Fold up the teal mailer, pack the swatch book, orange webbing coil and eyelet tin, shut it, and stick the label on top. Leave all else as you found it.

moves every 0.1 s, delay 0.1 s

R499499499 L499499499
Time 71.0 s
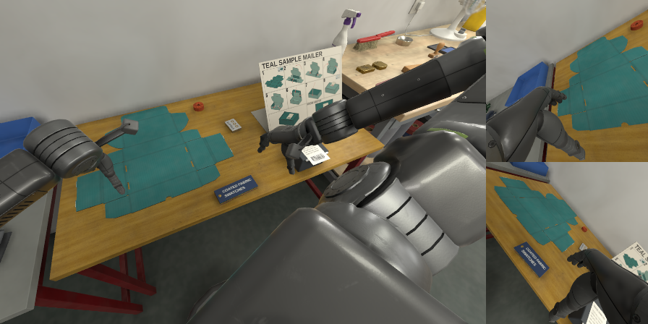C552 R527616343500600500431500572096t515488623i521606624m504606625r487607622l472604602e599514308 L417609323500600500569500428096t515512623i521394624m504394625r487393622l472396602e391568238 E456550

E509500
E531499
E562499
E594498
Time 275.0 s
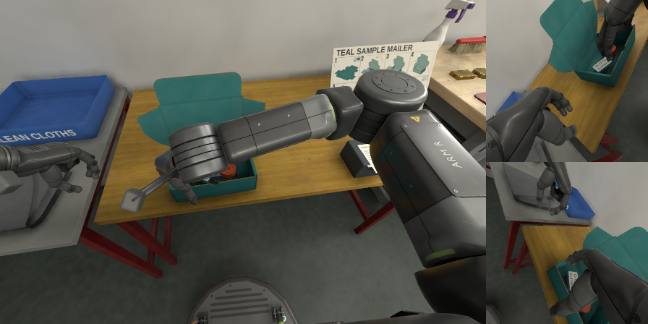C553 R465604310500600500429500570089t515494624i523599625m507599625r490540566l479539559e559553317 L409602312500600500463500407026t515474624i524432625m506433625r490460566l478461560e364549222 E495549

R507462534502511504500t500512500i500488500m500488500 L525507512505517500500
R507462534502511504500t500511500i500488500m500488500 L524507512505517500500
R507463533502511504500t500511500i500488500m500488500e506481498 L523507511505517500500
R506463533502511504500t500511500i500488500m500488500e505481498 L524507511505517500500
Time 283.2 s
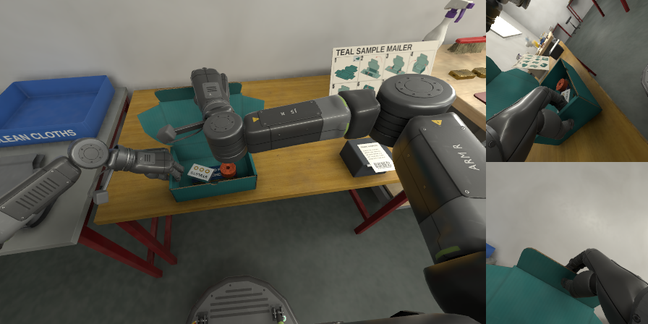C553 R474577363472558577490419558000t515546623i523558627m507558626r490542555l478542551e569558316 L448631333513596524403517485004t515461624i524442625m508442625r490457556l478459551e378590256 E495549

R499528508515499503500e494526498
R499525508515499503500e491523498
R499522507515500503500e489523497
R499522507516500503500e488523497
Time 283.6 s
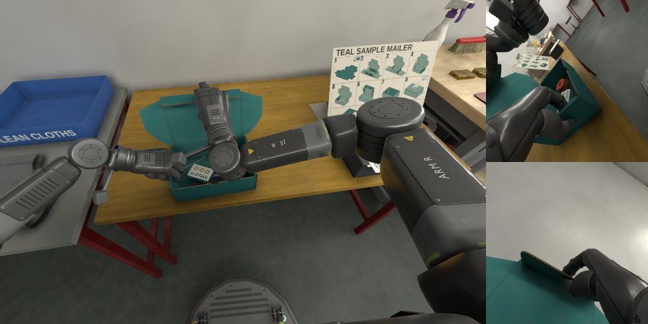C553 R474585366469536588494407536000t515544623i523557626m507557626r490543555l478542551e566568315 L448631333513596524403517485004t515461624i524442625m508442625r490457556l478459551e378590255 E495549

R499519505514500502500t504525487i498485494e488519497
R501508494505500501500e497509498
R503495482496500499500e507496500
R505490475490500497500e511490501
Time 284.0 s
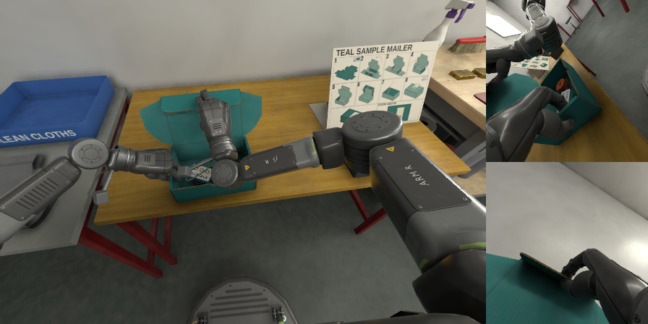C553 R474586363468525592496403525000t515544624i524556626m507557626r490543555l478542551e564571314 L448631333513596524403517485004t515461624i524442625m508442625r490457556l478459551e378590255 E495549

R505489473488500497500e511489501
R505489474488500497500e509490501
R504491476488500497500t504526486i497487494m498487494e507491501 Lt504475489i498511496m497515493
R503495484492500497500
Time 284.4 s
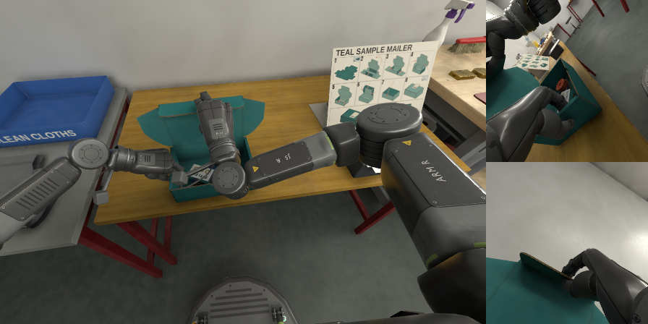C553 R476582352469540586493409540000t515543624i523556626m507556625r490543555l478542551e569567315 L448631333513596524403517485004t515461624i524442625m507442625r490457556l478459551e378590255 E495549

hold
Lm501514493
hold
R500501500499500500500t503520491i499490497m499490496
